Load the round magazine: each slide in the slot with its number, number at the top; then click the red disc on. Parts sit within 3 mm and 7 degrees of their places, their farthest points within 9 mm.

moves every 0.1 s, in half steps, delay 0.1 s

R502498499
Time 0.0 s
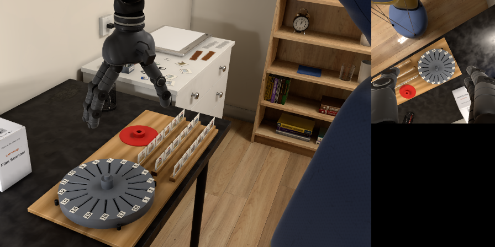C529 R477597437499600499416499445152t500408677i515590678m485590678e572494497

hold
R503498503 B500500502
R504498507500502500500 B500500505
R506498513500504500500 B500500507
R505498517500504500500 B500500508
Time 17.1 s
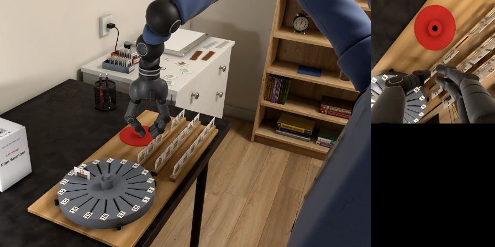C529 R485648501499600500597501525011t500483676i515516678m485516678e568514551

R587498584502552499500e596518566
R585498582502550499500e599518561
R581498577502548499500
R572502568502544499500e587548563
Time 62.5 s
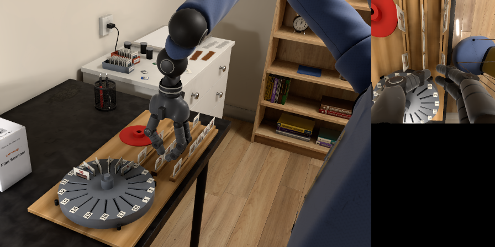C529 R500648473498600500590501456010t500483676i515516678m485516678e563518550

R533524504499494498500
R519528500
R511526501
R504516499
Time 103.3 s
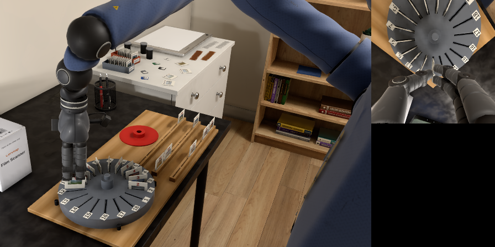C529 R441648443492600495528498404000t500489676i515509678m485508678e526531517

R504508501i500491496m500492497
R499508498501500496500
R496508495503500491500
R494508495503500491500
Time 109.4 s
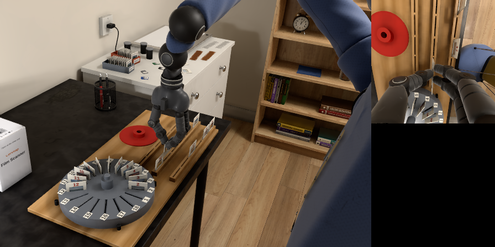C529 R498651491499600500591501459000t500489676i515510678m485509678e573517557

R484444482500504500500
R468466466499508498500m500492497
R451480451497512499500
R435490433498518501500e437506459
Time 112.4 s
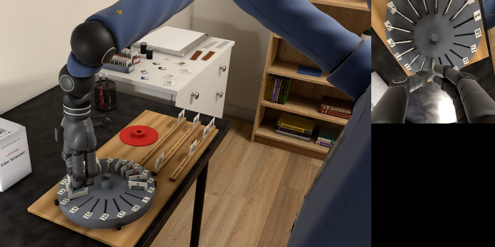C529 R444650437494600492559497420000t500490676i515509678m485509678e526529515

R496508493505500494500
R496508495504500492500e483500467
R495508497506500494500e485500467
R497508497505500496500e485506473
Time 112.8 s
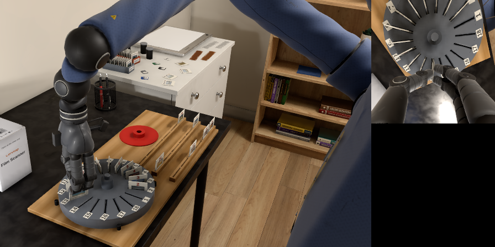C529 R444652437498600495559497420000t500490676i515509678m485509678e524529510

R497510497503500497500
R499508498
R501510497
R502510499
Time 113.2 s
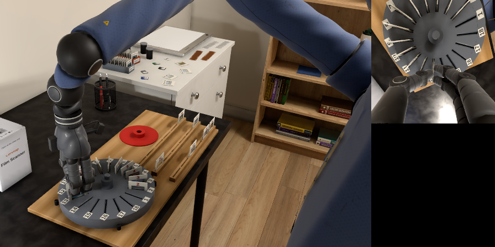C529 R443654436500600498559498420000t500490676i515509678m485509678e522530507

hold
hold
hold
R499498498t500506498i500495498m500496498
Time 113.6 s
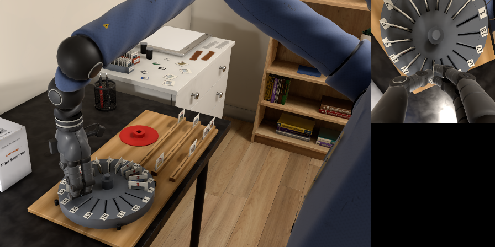C529 R443656436500600498559498420000t500490676i515509678m485509678e521531507

Rt500501500i500499500m500499500
Rt500499500i500501500m500501500
Rt500497500i500503500m500503500
Rt500496500i500504500m500504500
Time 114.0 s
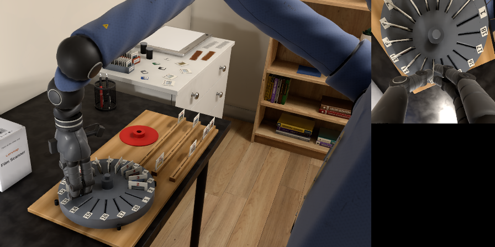C529 R443656436500600498559498420000t500488677i515510678m485510678e521531507

Ri500504500m500504500
Rt500497500m500504500
Ri500502500
Rt500498500i500502500
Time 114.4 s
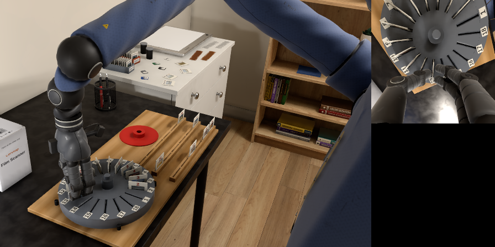C529 R443656436500600498559498420007t500485677i515514678m485514678e521531507

hold
R502494499
R502484499
R505472503
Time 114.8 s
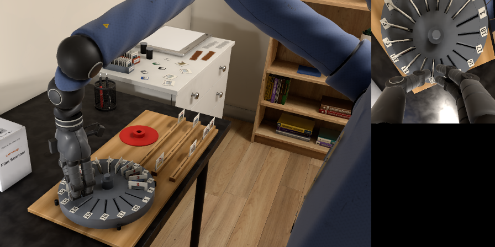C529 R443655437500600498559498420010t500483676i515516678m485516678e521530507

R513458508502496499500
R529456520502492499500
R549466535500486500500
R565480553500480500500e547470556
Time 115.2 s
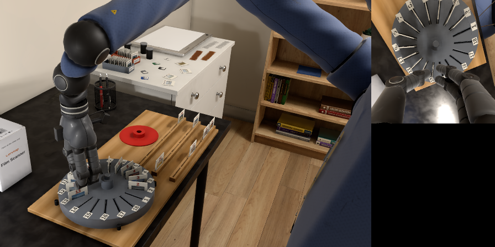C529 R448647440500600498563499422011t500483677i515516678m485516678e525525509

R580490567502476499500e557470566
R588494573502474499500e563474574
R590498572502474499500e566480576
R590500572502474499500e569482573
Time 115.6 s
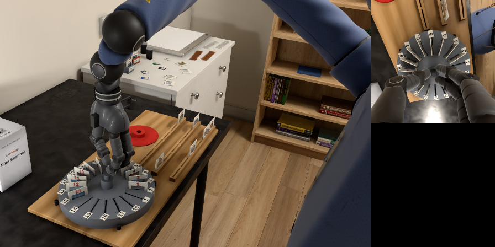C529 R465646455499600499576500435011t500483677i515516678m485516678e538518523

R590498572502472499500e575482571
R584500568501474497500e570486564
R576504560501478497500e562492558
R561512548502482499500e549502548
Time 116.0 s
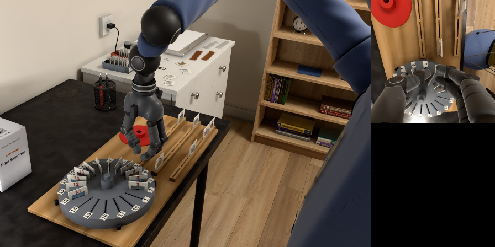C529 R484646470499600500587501451011t500483677i515516678m485516678e554514539

R544522534502486499500e528510535
R528530521501492497500e510518524
R516534510499496498500e497522516
R508532504500498500500
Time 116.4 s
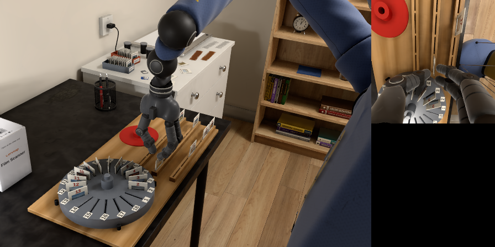C529 R492652477499600500591501459011t500483677i515516678m485516678e561515547

R502522499
R501512497
hold
R499500498
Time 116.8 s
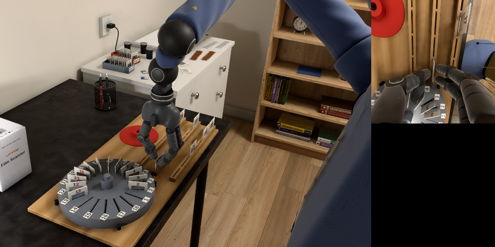C529 R493656478499600500591501459011t500483677i515516678m485516678e560518548

hold
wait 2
Rt500505500i500495500m500495500
hold
Rt500505500i500495500m500495500
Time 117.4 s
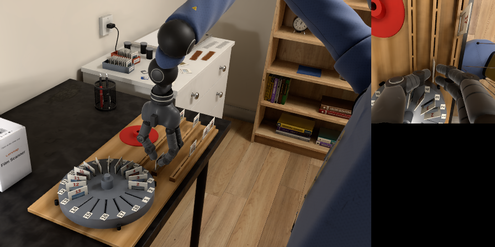C529 R493657478499600500591501459009t500483677i515516678m485515678e560519548

Rt500505500i500495500m500495500
R501490497t500505500i500495500m500495500
R501476497t500503499i500498499m500498499
R501458497t500507496i500495497m500495497
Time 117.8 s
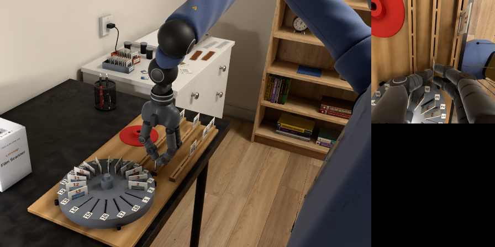C529 R493656478499600500591501459000t500489677i515510679m485510679e560518548

R501434497t500511494i500492496m500492496e529464493
R496426493i500492496m500492496e527460487
R489434485i500491496m500491496e514470485
R476456472499502498500e491486480
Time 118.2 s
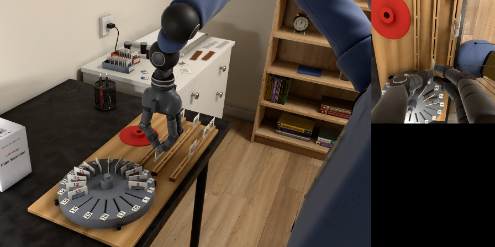C529 R492644478498600500591502459000t500490676i515510678m485510678e565511547

R459474456497506499500i500492497e469496470
R443488438496506499500e449506459
R432496425496508501500e436512451
R425498417496508501500e429518447
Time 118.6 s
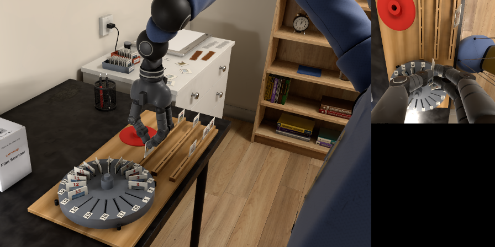C529 R484637469499600498590500457000t500490676i515510678m485509678e560509540

R423498415496508501500e430520444
R424498417495508504500e434522443
R424498417495508504500e438524442
R429502420495508504500e440526443
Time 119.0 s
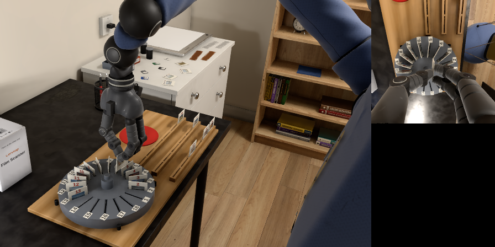C529 R467637451499600495587499451000t500490676i515510678m485509678e545512526

R435510428495508504500e444530450
R448518443497506503500e454530460
R461528456497504503500e461532470
R473532469
